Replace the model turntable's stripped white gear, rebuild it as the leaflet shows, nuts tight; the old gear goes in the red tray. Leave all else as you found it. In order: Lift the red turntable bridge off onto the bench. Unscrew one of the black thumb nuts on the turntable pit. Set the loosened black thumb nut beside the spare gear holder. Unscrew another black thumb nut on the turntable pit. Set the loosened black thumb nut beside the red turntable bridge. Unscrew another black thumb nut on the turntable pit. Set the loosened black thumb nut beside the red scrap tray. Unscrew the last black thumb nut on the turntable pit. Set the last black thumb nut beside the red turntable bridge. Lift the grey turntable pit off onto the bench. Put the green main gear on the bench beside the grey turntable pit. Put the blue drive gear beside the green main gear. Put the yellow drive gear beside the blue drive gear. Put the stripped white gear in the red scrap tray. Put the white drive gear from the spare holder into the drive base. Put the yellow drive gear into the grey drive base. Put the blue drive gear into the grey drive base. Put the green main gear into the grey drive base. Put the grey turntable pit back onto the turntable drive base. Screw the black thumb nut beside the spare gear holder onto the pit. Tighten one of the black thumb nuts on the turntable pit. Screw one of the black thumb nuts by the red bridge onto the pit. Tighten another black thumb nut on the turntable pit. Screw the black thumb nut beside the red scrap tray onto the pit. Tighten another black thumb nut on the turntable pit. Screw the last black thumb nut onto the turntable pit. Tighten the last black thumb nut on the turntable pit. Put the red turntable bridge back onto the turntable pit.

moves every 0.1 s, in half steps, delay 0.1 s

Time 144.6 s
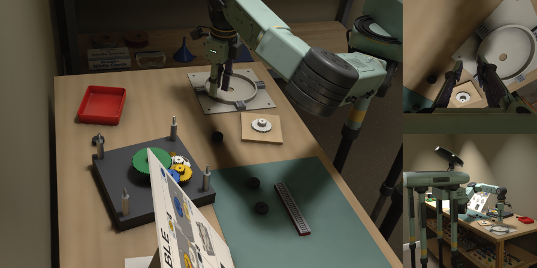C539 R521656494500600501551499586031e558599412

R451452402
R451456402e534510476
R449458401
R450464399
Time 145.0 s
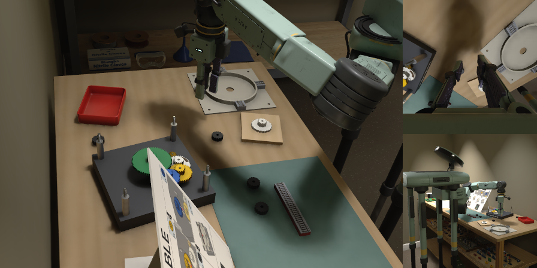C539 R511646474500600501551499586031e568600405

R449470395
R447478395
R446484392
R446490393
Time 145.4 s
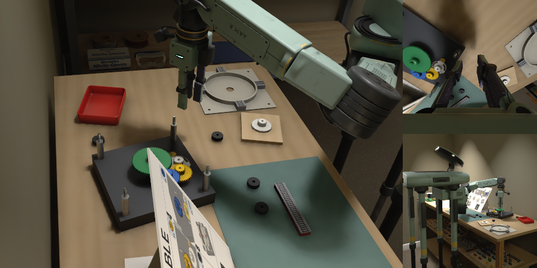C539 R501639453500600502551499586031e572601402

R446492392
R446496393e494490506
R453502408496500501500e495480510
R465512432e492490507
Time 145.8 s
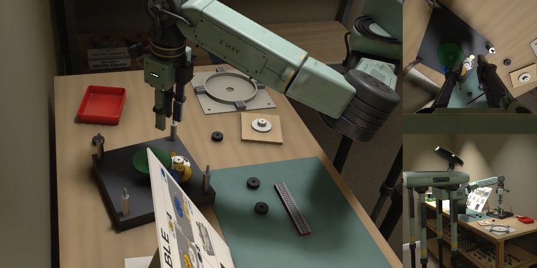C539 R490637431501600502551498586031e572602402

R478518459e494500502
R488514483
hold
hold
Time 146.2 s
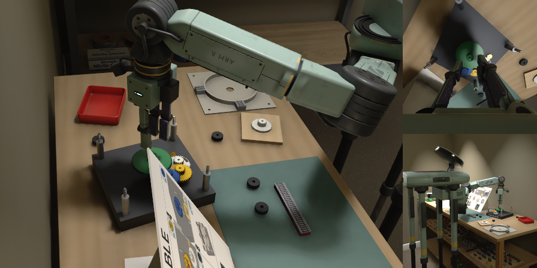C539 R485640421501600501551499586031e571601403

hold
hold
hold
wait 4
R500522500
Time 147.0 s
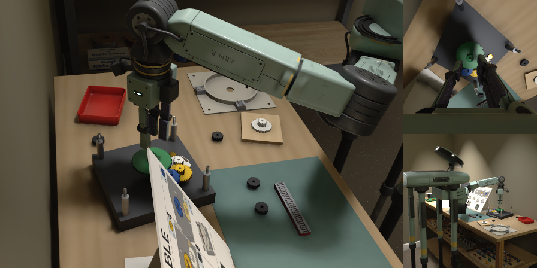C539 R485640421500600500551500586031e571601403

R500542500
R499552498
R500542500
R500534500
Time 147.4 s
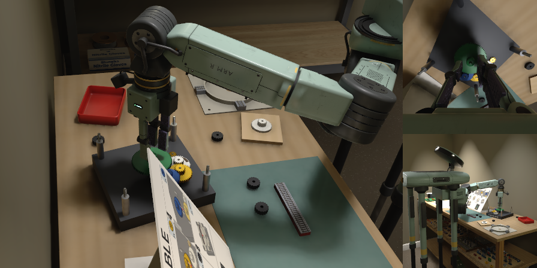C539 R485648421500600500551500586031e571604402

R500524500
hold
hold
R500500500
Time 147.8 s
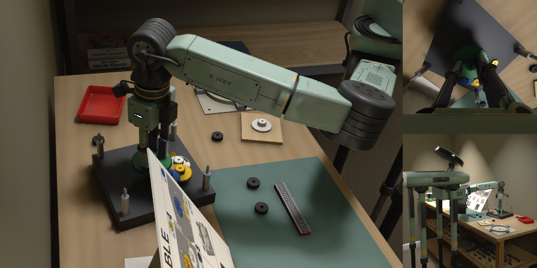C539 R485652421500600500551500586031e572606401

R500500500500500500469
hold
hold
hold
hold
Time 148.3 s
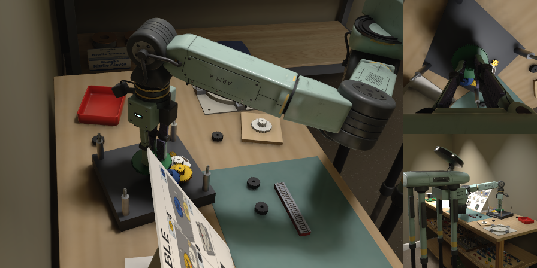C539 R485652421500600500551500586019e572606401

hold
hold
hold
R500494500
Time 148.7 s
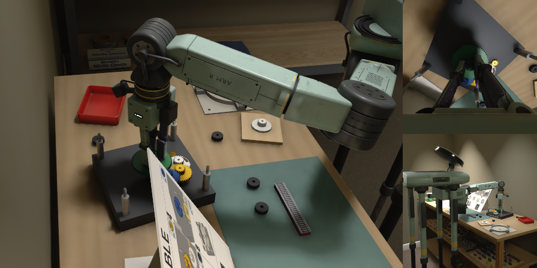C539 R485652421500600500551500586018e572606401

R500482500
R500470500
R500468500
R500476500
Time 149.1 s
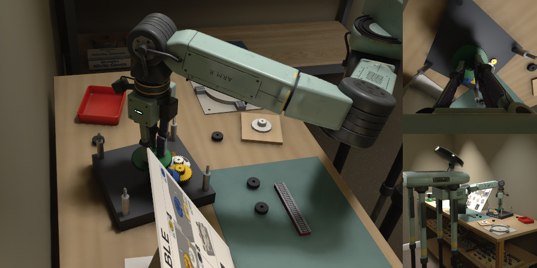C539 R485649421500600500551500586018e572605401

R500488500
R500496500
hold
hold
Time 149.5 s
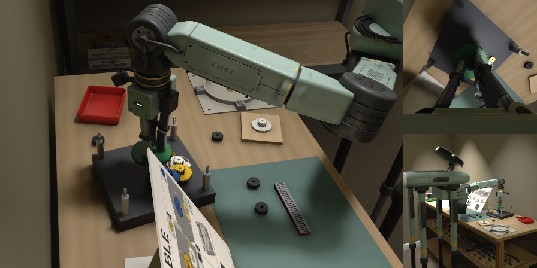C539 R485645421500600500551500586018e571603402

R501476516
R503456535
R508460569
R510480596
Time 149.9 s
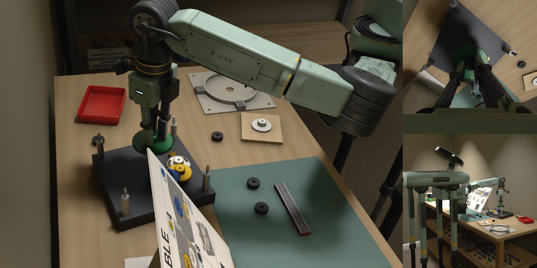C539 R485640426500600500551500586018e571601403

R513496609
R512498614
R512502614
R511508612
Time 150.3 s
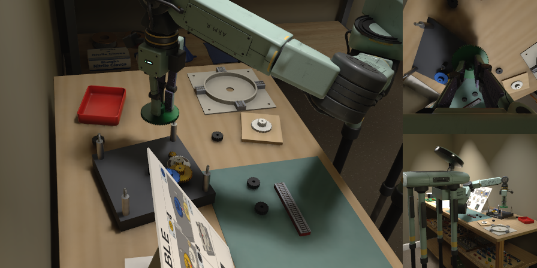C539 R488639448500600499551501586018e567597407

R511518612
R511528606
R512540601
R512550601
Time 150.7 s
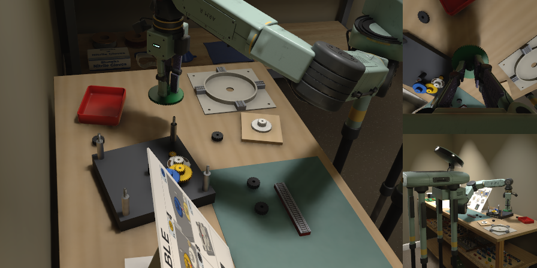C539 R490643471500600499551501586018e559596412

R511556597
R509560592
R507562572
R506562551
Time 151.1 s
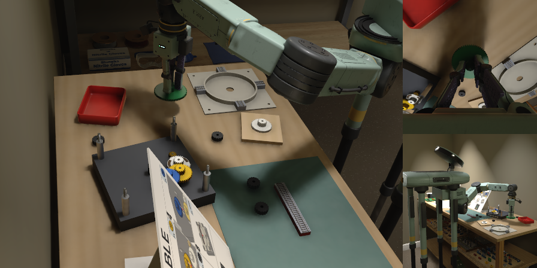C539 R492655490500600499551500586018e549598419

R502556527
R501546510
R501532502
R500520500
